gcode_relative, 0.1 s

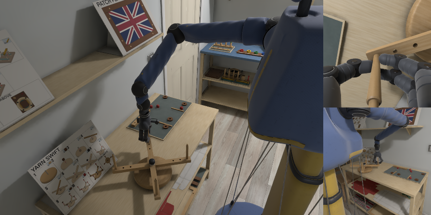R 724 -31 100, 2 -2 -100, -4 100 -2, 3, tips 0 -16 159, 15 12 160, -15 9 159. Base. Camera 282 994 1112, 25 -78 -58, -96 -28 -4

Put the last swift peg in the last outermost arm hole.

G91 G1 X-0.1 Y0.0 Z7.6 A0.0 B0.0 C0.0 S0.4
